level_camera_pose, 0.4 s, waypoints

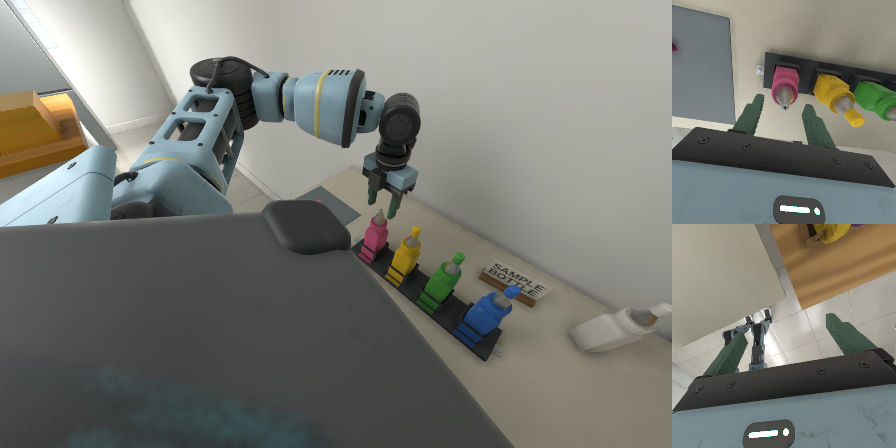R 413 309 -252, 1 100 0, 52 -1 -85, 110. L 112 368 408, 0 100 0, 63 1 -78, 54. Base. Head 58 47. Camera 560, 0 73 69, 100 0 0
R603577187501600500552499415110 L528592352500600500563501422054 B500500500 E500500

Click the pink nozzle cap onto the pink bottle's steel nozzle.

L518590364499600501575501433028
